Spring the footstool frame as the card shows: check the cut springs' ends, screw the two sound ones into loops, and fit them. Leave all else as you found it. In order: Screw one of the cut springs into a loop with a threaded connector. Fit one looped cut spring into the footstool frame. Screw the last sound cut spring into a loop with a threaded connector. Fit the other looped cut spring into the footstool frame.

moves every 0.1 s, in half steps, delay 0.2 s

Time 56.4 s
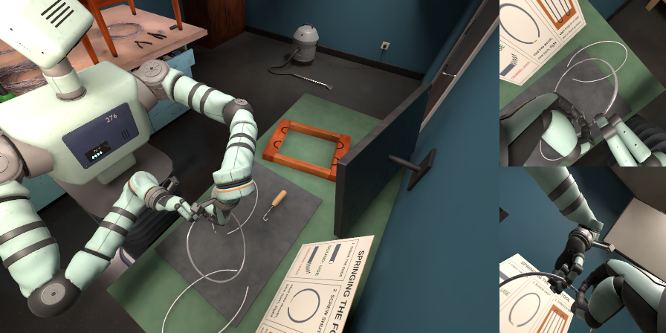C549 R467635325573552456538415463000t515532590i516543592m505538553e396637285 L469636333425555538453416527000t516468590i516458591m506462552e491603397

Lt504478482i504517487
Lt504477480i504518486
hold
hold
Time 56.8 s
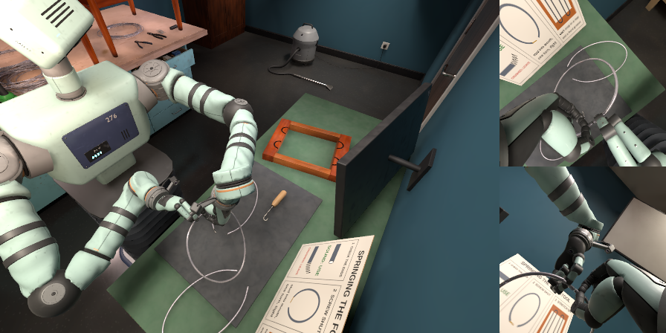C549 R467635325573552456538415464000t516532590i516543592m505538553e396637285 L469636332425555538453416527000t515468590i516458592m506462552e491603397

Rt502513492i502489493
Rt502515490i503487491
Rt503517488i504485489
R498498501496498493500t503519485i504483486
R498498501488498483500t504521483i505481484
